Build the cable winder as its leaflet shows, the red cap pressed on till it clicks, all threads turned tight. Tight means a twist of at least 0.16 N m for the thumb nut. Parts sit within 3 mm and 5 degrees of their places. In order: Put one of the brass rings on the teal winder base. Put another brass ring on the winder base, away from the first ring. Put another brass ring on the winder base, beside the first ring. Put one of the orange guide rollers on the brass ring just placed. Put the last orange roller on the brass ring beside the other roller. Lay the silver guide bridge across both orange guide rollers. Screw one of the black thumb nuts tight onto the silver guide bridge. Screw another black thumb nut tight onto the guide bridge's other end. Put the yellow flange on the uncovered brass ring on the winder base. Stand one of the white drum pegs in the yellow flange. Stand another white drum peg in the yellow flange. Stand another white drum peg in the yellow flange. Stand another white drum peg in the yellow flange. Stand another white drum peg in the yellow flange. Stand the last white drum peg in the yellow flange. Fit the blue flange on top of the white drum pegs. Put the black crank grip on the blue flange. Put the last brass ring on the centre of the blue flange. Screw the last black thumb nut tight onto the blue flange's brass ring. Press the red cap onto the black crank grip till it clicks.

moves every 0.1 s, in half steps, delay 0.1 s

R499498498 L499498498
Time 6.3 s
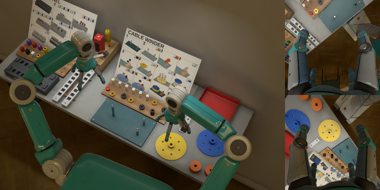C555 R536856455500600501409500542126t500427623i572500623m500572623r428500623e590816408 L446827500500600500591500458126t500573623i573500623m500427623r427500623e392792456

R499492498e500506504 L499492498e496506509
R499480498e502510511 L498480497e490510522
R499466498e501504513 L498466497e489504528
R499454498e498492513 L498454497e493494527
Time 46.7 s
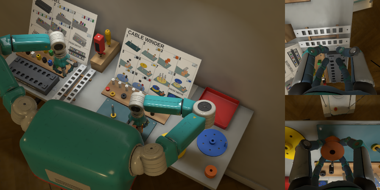C555 R498899478500600500476500597047t500469623i531500622m500530623r469500623e567837457 L410873544500600500516500401028t500521623i521500623m500479623r479500623e343806519

R499502498
hold
hold
hold
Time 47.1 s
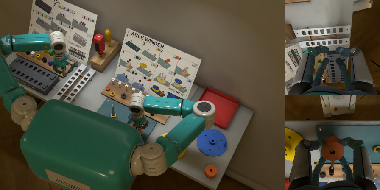C555 R498900478500600500476500597047t500469623i531500622m500531623r469500623e567838457 L410873544500600500516500401028t500521623i521500623m500479623r479500623e343806519

R500512500
R500526500t500509497i487500496m500486496r513500496
R499528498t500503499i495500499m500495499r505500499
R499524498t500499500i501500500m500501500r499500500
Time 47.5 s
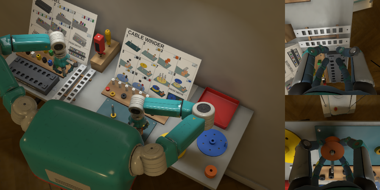C555 R498905479500600500476500597048t500469623i531500622m500531623r469500623e567841457 L410873544500600500516500401028t500521623i521500623m500479623r479500623e343806519

R499512498t500498500i502500500m500502500r498500500
Rt500497500i503500500m500503500r497500500
Rt500496500i504500500m500504500r496500500
Rt500495500i505500500m500505500r495500500
hold
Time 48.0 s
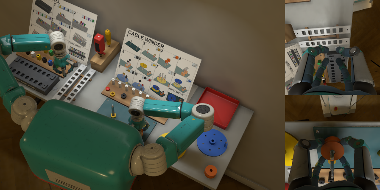C555 R498907479500600500476500597056t500465623i535500623m500535623r465500623e567842457 L410873544500600500516500401028t500521623i521500623m500479623r479500623e343806519

hold
R499476498
R501452497m500501500
R509442495
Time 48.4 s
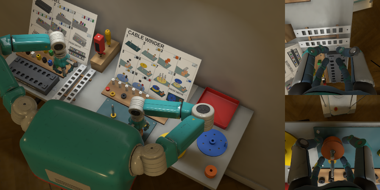C555 R498903478500600500476500597062t500462623i538500623m500538623r462500623e567839457 L410873544500600500516500401028t500521623i521500623m500479623r479500623e343806519

R522446486
R550464470
R573484455
R585498447
